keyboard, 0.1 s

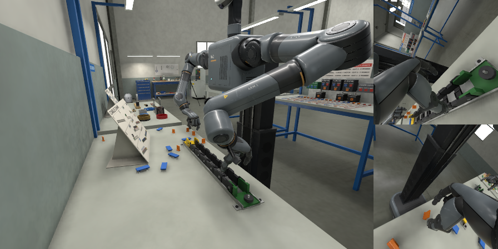R 33 356 1178, 0 100 0, 75 0 -66, 22, tips 17 20 123, 26 73 125, 6 44 75, -13 40 67. L 160 317 591, -11 90 41, -88 10 -46, 54, tips 17 1 123, 28 -94 125, 6 -44 75, -13 -40 66. Base. Camera 410, -1 27 96, 100 3 0

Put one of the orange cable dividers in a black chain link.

R> f7 x4 thumb 0 4 0 index 0 -4 0
